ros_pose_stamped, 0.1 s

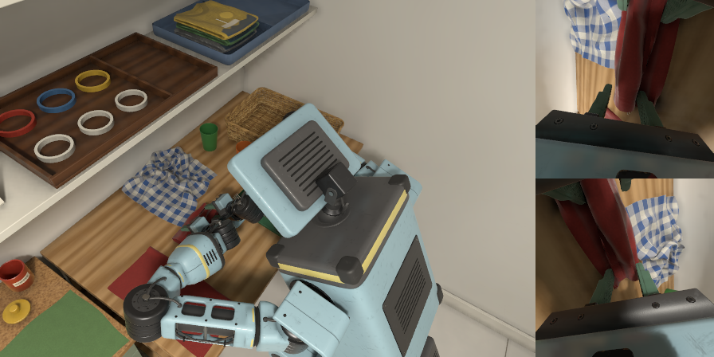R 539 12 838, 74 1 -67, 67 -1 74, 39. L 540 126 836, 74 0 -67, -67 1 -74, 45. Base. Camera 11 573 1867, 33 -58 -74, -83 -56 7
right_pose: {position: {x: 0.5385, y: 0.0119, z: 0.8384}, orientation: {x: 0.648, y: 0.644, z: 0.291, w: 0.284}}
right_gripper: {position: 0.0393}
left_pose: {position: {x: 0.5402, y: 0.1264, z: 0.8355}, orientation: {x: -0.643, y: 0.649, z: -0.287, w: 0.287}}
left_gripper: {position: 0.0447}
base: {forward: 0.0000, left: 0.0000, turn_left: 0.000}

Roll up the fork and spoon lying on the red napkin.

right_pose: {position: {x: 0.5281, y: 0.0111, z: 0.8447}, orientation: {x: 0.653, y: 0.649, z: 0.280, w: 0.272}}
left_pose: {position: {x: 0.5302, y: 0.1265, z: 0.8430}, orientation: {x: -0.651, y: 0.655, z: -0.273, w: 0.270}}
